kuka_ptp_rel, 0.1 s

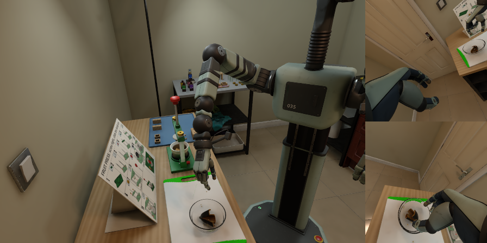R joints 128 20 19 95 0 -8 -18, 583 -129 1011, -12 29 -95, 97 24 -5, 24, tips 12 14 105, 12 65 105, 5 37 62, -8 34 55. L joints 168 -6 -26 127 -35 -5 -14, 468 234 1159, 7 -10 -99, -98 17 -9, 32, tips 12 -17 104, 20 -62 105, 5 -62 105, -8 -34 55. Torso joints 794. Base. Camera 1032 200 1529, -64 -63 -45, -67 74 -7

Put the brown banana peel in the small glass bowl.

R: PTP_REL {A1 4.33, A2 0.96, A3 -0.37, A4 4.74, A5 1.06, A6 0.59, A7 0.75}
R: GRIP(24.7)
L: PTP_REL {A1 -0.05, A2 0.04, A3 -0.01, A4 -0.04, A5 0.00, A6 0.00, A7 -0.01}
L: GRIP(32.4)
